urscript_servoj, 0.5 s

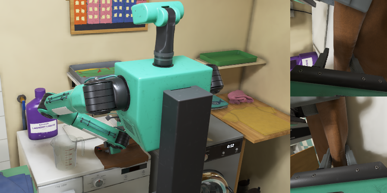R joints 52 24 -78 84 83 -89 -32, 481 -69 32, -45 13 -88, 89 0 -45, 33. L joints 67 15 -127 109 1 -92 35, 491 40 40, 82 2 -57, -57 2 -82, 52. Torso joints 802. Base. Camera -1005 691 991, 80 -47 -38, -49 -87 5
servoj([0.9062, 0.4272, -1.3673, 1.4655, 1.4457, -1.5561, -0.5536]) # right
rq_move(180) # right
servoj([1.1703, 0.2533, -2.2219, 1.9029, 0.0231, -1.6007, 0.6125]) # left
rq_move(135) # left
set_torso([0.802])
set_base([0.000, 0.000, 0.0000])

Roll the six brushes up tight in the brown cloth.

servoj([0.8996, 0.4796, -1.3926, 1.6132, 1.2682, -1.4515, -0.4673]) # right
rq_move(183) # right
servoj([1.2115, 0.2991, -2.1470, 1.9507, 0.2304, -1.4851, 0.5242]) # left
rq_move(118) # left
